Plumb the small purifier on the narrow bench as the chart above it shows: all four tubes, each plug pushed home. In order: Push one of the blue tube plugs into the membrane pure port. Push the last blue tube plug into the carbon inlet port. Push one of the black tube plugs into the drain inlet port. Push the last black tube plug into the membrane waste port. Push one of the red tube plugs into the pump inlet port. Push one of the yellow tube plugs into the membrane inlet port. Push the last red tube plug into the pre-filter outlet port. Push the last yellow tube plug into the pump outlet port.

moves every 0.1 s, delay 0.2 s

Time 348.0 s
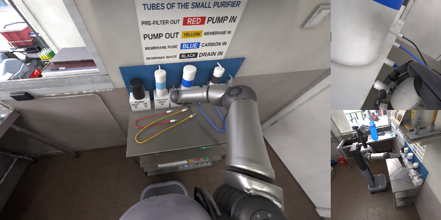C552 R538643371499592539600500503003t513527590i516548592m505538552r492537546e556563307 E492552

R494499509
R495499509501500500500t505518490
R497499509501498500500
R498499505501496500500
R500499501500495500500
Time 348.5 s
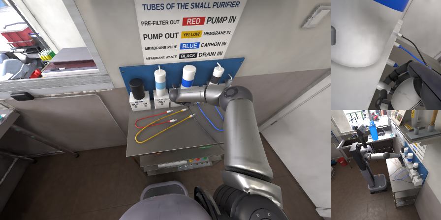C552 R537643373500592539600500500002t512528590i515548592m505538552r492537546e554564308 E492552

R500499499
hold
hold
hold
R499499498
R499499496
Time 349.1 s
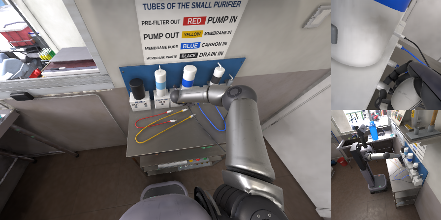C552 R538644372498592539600500505002t513528590i515548592m505538552r492537546e556563306 E492552

R499499495
Rt502514492i503486491
Rt502515492
Rt502517491i504484490
R500499497t502518489i504483488
R499498498
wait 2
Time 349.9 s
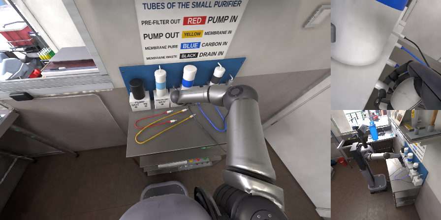C552 R538644371498592539600500505002t514528590i515548592m505538552r492537546e557563305 E492552

hold
Rt502516491i504485490
R500499497t500507497i501493497
Rt500499500i500500501
R500500496t500498500i500502500
Rt500497500i500503499
Rt500496501i500503499
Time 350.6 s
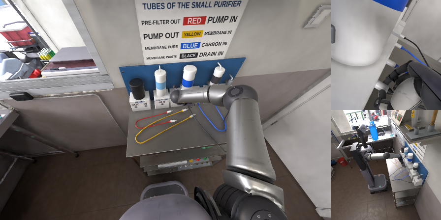C552 R538643371498592539600500505005t514526591i515549593m505538552r492537546e557563305 E492552

R499499499t500492501i499510499m500499504r500498503
Rt500495500i499508499m500499505r500499504
Rt500498499m500498507r500499504
Rm500499506r500499505
Rm500500505r500499504
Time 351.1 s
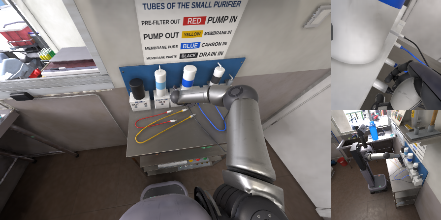C552 R538644371498592539600500505016t514519591i514558591m505537557r492535550e557563306 E492552

Rr500499504
hold
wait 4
R500495497
R500489494
R498479489500503500500
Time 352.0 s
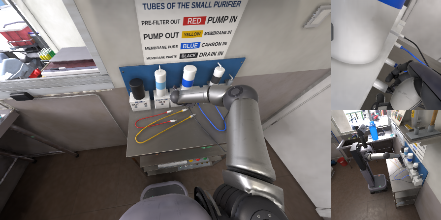C552 R538644371498592539600500505016t514520591i514559591m505537562r492534555e557563306 E492552

R496471485499506500500
R489473481498511500500
R482479479497516499500
R476488479497520499500
R474493479498522499500
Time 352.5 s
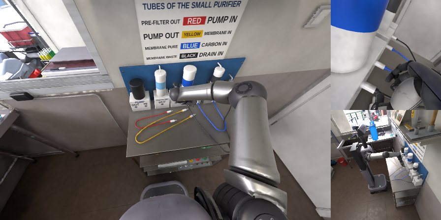C552 R536634365501593538600501496016t514520591i514559591m505537562r492534555e557557304 E492552

R473497479498522499500
R474498480499521499500
R474499480499521498500
R474500481500521498500
R473501481500522498500
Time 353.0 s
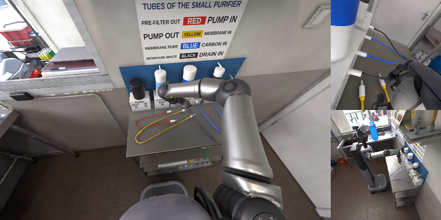C552 R527632357512594533595499468016t514520591i514559591m505537562r492534555e548558307 E492552

R474501481501522498500e469506502
R474502482502522498500e467503500
R475502483502521497500e467502498
R476503483503521497500e469505498
R477505484503521497500e471507497
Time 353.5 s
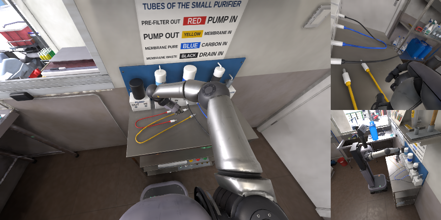C552 R515633348527593527577497436016t514520591i514559591m505537562r492534555e532562308 E492552

R479508485504521497500e474510497
R481510486504521497500e479515498
R486515488505519497500
R491518491505517497500
R497519495504512497500
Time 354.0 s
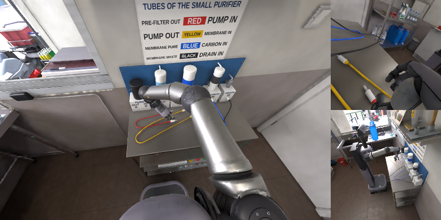C552 R506636342539590521552497415016t514520591i514559591m505537562r492534555e522567307 E492552

R501516498502508498500
R503510500501504499500
hold
hold
hold
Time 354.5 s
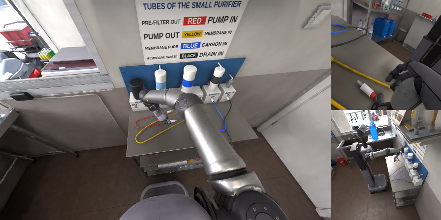C552 R505643340545587518539500408016t514520591i514559591m505537562r492534555e520573307 E492552

R503504500
R507509501
R511516502
R513518503
R512518502
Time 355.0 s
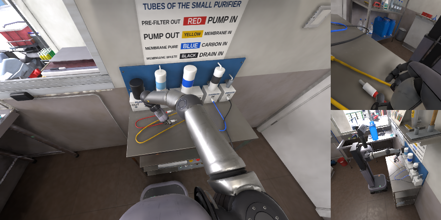C552 R507645341545588518539500408016t514520591i514559591m505537562r492534555e520574307 E492552

R509515502500499500500
R506511501
R503507501
hold
hold
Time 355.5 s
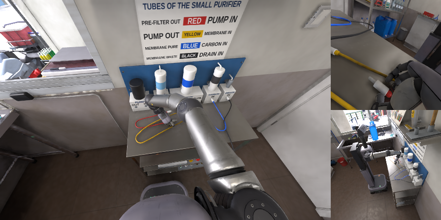C552 R511653342545588519539499408016t514520591i514559591m505537562r492534555e522579307 E492552

R500500499i500500501
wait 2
Rt501504500i500496500
Rt501505500i501495500
hold
Ri500495500
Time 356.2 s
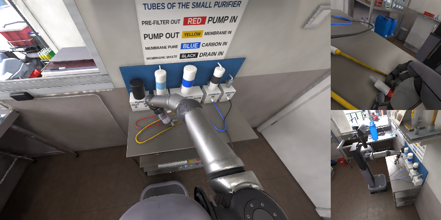C552 R511653342545588518539499408014t514521591i514558592m505537562r492534555e522579307 E492552

Rt500502500i500495500
Ri500495500
Rt500502500i501494500
Rt500503500i501494500
Ri500496500
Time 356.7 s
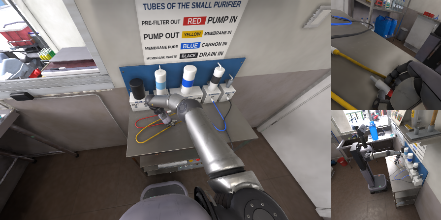C552 R512653342545588518539499408006t514526591i515552592m505537562r492534555e522579307 E492552

Rt501505497i501493496m500500499
Rt502513493i503486491m500500497r500500498
Rt502518489i504482487
Rm500500497r500500498
Rt502517491i504483489m500500497r500500498
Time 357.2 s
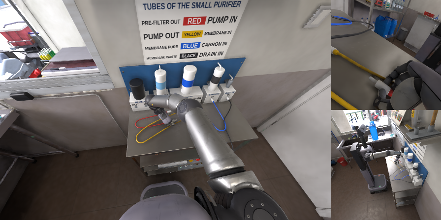C552 R512653342545588518539499408002t515528590i515549592m505537560r492534554e522579307 E492552

R500501500r500500498
Rm500500497r500500498
hold
Rt503517490i504482488m500500498r500500498
Rm500500498r500500498
hold
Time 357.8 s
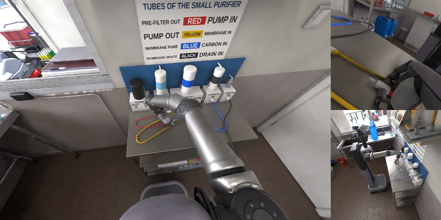C552 R512653342545588518539499408002t514528590i515549592m505537555r492534551e522579307 E492552

Rm500501498r500501498
hold
hold
hold
R500496500500499501500r500501499
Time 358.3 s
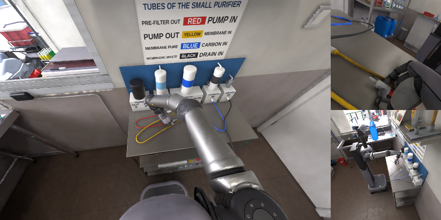C552 R512653342545588518539499408002t514529590i515549592m505538553r492535548e522579307 E492552

R500490500500498501500
R498480500499495503500
R496471499499492505500
R490468498498488508500
R485470498497484510500
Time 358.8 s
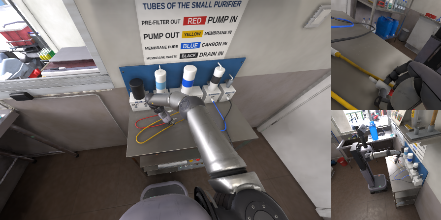C552 R511649342542589519543500410002t514529590i515549592m505538553r492536547e523576307 E492552

R481476498497481511500
R479481499498480511500
R477487498499480512500
R476491498500480511500
R475494498501480511500
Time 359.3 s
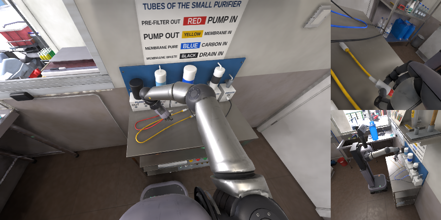C552 R504638342522594525564505423002t514529590i515549592m505538553r492536547e527563307 E492552

R475496498502479511500
R475497499503479511500
R475498499503479511500
R475498499504480510500
R475499499506480510500
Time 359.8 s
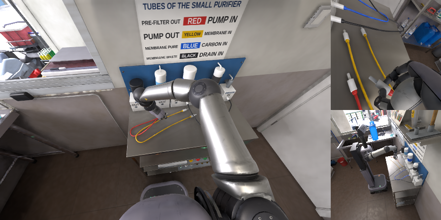C552 R491636342495595530584521450002t514529590i515549592m505538553r492536547e529557306 E492552

R475499499507480510500
R475500500508480510500
R475502502509481510500
R475504506509481510500
R475508512510481510500
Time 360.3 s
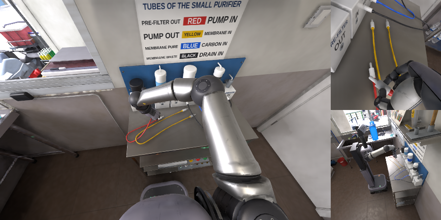C552 R480636342473590534591536477002t514529590i515549592m505538553r492536547e529555306 E492552

R477512519511482509500
R482516525510486507500
R487517528508490505500
R493515524505494503500
R497510517
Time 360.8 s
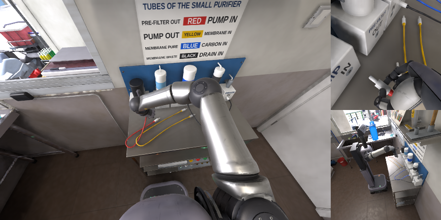C552 R470641350453580537587548507002t514529590i515549592m505538553r492536547e528557306 E492552

R500505509501499501500
hold
hold
hold
hold
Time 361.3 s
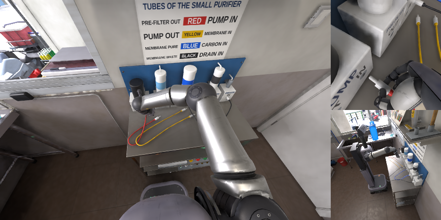C552 R468644356450578538586550512002t514529590i515549592m505538553r492536547e527562307 E492552

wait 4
R498498501
R496497503
R496497506
R497498507
R498499507
R499499505
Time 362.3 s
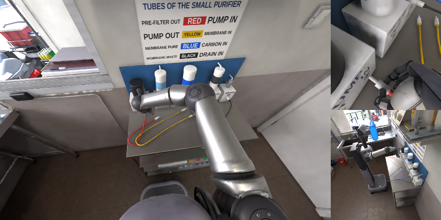C552 R468644358450578538586550512002t514529590i515549592m505538553r492536547e526563307 E492552

hold
hold
hold
R500498502501496500500
R501498505502494500500
R501497508
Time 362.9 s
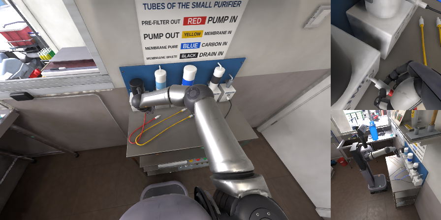C552 R467644359450578538586550512002t514529590i515549592m505538553r492536547e526563307 E492552

R500497509501499500500
R499497510501501500500
R498498508501502500500
R498497508501503500500
R497498509
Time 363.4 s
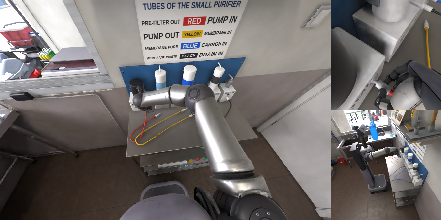C552 R467643362448577537585550516002t514529590i515549592m505538553r492536547e526564308 E492552

R497498509500502500500
R497499510
hold
R498499506501499500500
R499499503501497500500
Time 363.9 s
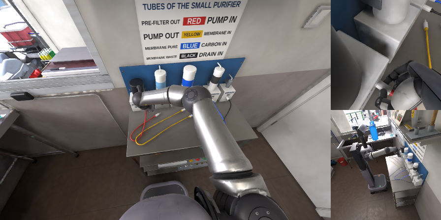C552 R467643364449577538586550513002t513529589i515549592m505538553r492536547e524565308 E492552

R500500500501495500500
R500500499
hold
hold
hold
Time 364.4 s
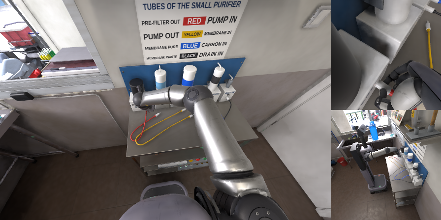C552 R467643363448577537585550517002t514529590i515549592m505538553r492536547e526564308 E492552

R499499498
R499499496
hold
R499499496
hold
hold
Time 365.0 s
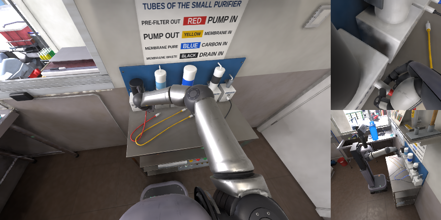C552 R467643362448577537585550517002t515529590i515549592m505538553r492536547e526564307 E492552

R500499499
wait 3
Rt501515492i503484490
R499499497t500507497i501493497
Rt500499500i500501500
R499500496t500498500i499502500
Rt500497500i500503500
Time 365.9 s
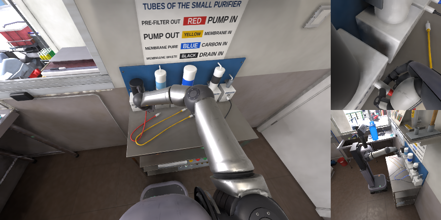C552 R467643362448577537585550517003t515528590i515550593m505538553r492536547e526564307 E492552

Rt500496501i500503500
R499499499t499491501i499510499m500499504r500499503
Rm500498506r500498505
Rt499495500i499506499m500498506r500498506
Rm500500505r500499505
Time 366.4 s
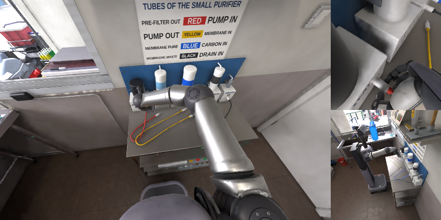C552 R467643362448577536585550517016t515520591i514559592m505537556r492535549e526564307 E492552

Rm500500504r500500504
hold
Rm500500502
hold
hold
Rm500501501
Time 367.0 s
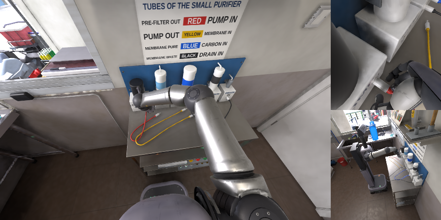C552 R467643362448577536585550517018t514518591i514561592m505536562r492534555e526564307 E492552

hold
R502496498m500501502
R506491495
R513481491499501499500m500500501
R519472486m500500499
R530470486497505496500
R539474487496510492500
R545483490494515488500
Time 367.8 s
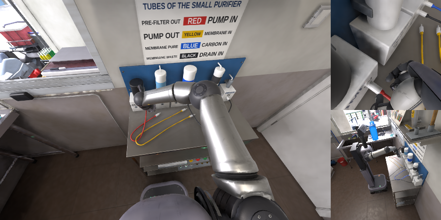C552 R471638359448578536586549516018t514518591i514561592m505537563r492534555e531558307 E492552

R545490493494517486500
R544496496494518486500
R543499498495518486500
R543500499497519486500
R542501499498519486500
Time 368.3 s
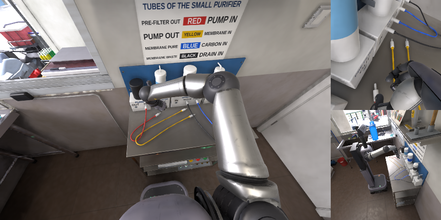C552 R492631355472588539594534492018t514518591i514561592m505537562r492534555e538551305 E492552

R542502499499519486500
R542505499500519486500
R542508501501519486500
R542513504502518486500
R538519507503517488500
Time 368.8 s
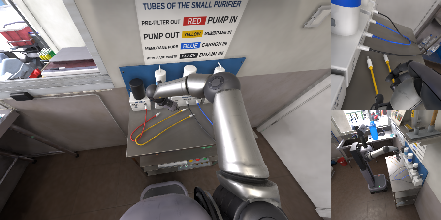C552 R512633355502591540592514464018t514518591i514561592m505537562r492534555e538553306 E492552

R534524510503514489500
R524523510503510492500
R515519508502506495500
R506511505
hold
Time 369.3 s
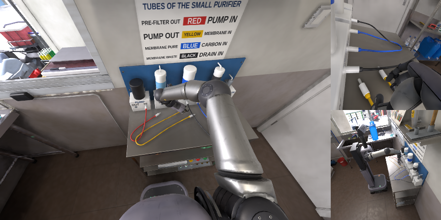C552 R528641359526588540584501445018t514518591i514561592m505537562r492534555e536563308 E492552

hold
hold
R501504501500499500500
R503509504500498500500
R505516507500497500500
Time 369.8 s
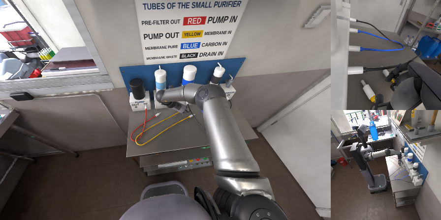C552 R529644360527587541583501444018t514518591i514561592m505537562r492534555e535564308 E492552

R506518509500497500500
R505518508
R505515507
R503511504500499500500
R502507503
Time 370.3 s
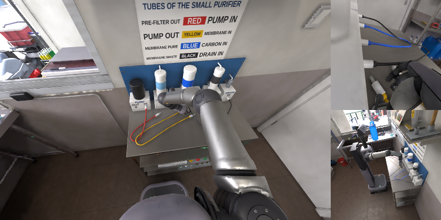C552 R531651364526587541585500447018t514518591i514561592m505537562r492534555e534571309 E492552

hold
hold
hold
Rt500504500i500496500
Rt500505500i500495500
R500501499
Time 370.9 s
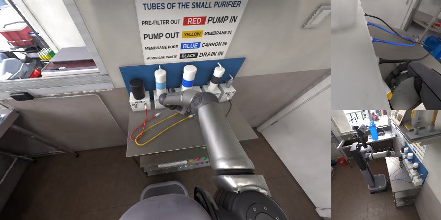C552 R532653365525587541585500447017t514519591i514560591m505537562r492534555e534573309 E492552

R500501499i501495500
R500502499t500502500i501495500
Rt500502500
Rt499503500i500495500
R500501499t499503500i500495500
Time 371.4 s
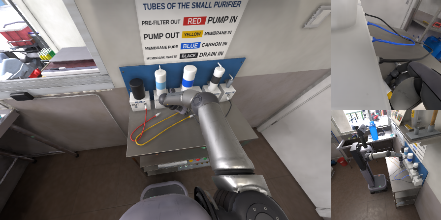C552 R532653365525587542585501447009t515523590i515552591m505537562r492534555e534573309 E492552

Rt499502499i500498499
Rt500508496i501492495m500500498r500500498
Rt501515492i503487491m500500497
Rt501517492i503486491r500500497
Rt502517492i503485492m500500497
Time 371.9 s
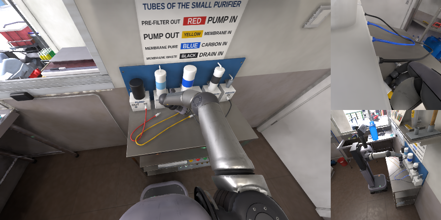C552 R532654365525587541585501447005t515525589i515549590m505537561r492534554e534573309 E492552

Rr500500498
R500501499m500500498r500500498
Rm500500498r500500498
hold
Rm500500498r500500498
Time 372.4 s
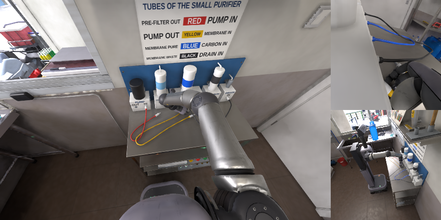C552 R532654365525587541585500447003t515527589i516548590m505538557r492534551e534573309 E492552

hold
Ri503485491m500500498r500501498
hold
Rm500500498
hold
Rr500501499
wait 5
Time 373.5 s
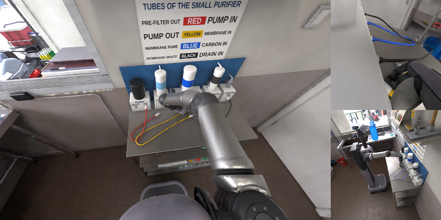C552 R532654365525587541585500447003t515527589i516548590m505538553r492536547e534573309 E492552

hold
R496501497
R492500495
R488495493500499500500
R486487492500498500500
R489473493499493501500t502514494i503487492
R493463494498488502500t502509497i502490495m500501499r500500499
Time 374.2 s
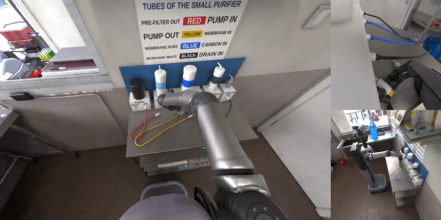C552 R529652363525588541585500448002t515528589i515548591m505538553r492536547e533571309 E492552

R495465494497484503500t501507498i501492496
R495473493497482504500t502509497i502491495
R494483493497481504500t501511495i502489493
R493489494498480504500t502513493i503488492
R493495494499480503500t502515492i502486490
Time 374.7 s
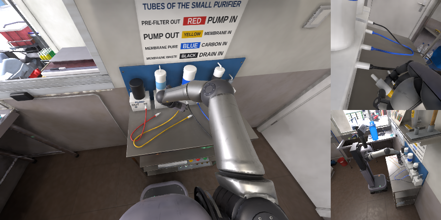C552 R526640361511590542595503469004t515527590i517548591m505539552r492536546e540557307 E492552

R494498494499480503500t503514493i501487491
R493501496500480503500t502509497i502492496
R493504499501481504500t502507498i501493497
R493509503501483504500t502506498i501494497
R494512507502486503500
